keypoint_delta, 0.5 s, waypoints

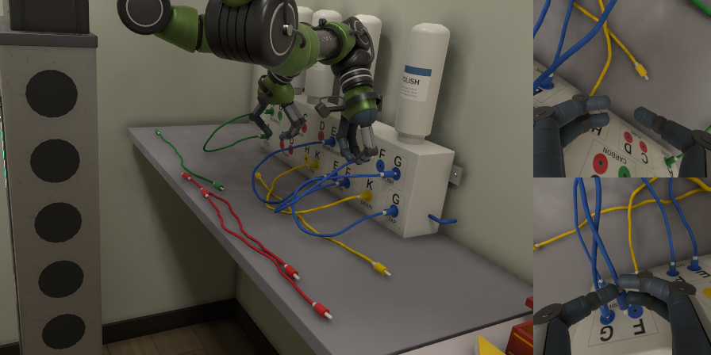R 204 302 979, 11 99 8, -31 -4 95, 3, tips 0 -13 129, 12 3 131, -12 11 131. L 54 330 1212, 12 99 4, -87 8 49, 26, tips 0 22 129, 12 -21 130, -12 -21 131. Base. Camera 436, 3 34 94, 100 -9 0

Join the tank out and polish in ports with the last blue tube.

R502518516500499496502501487t500506496i500495497m500496498 L493513511491500500500501498t500501500i500500500m500500500 B500500500
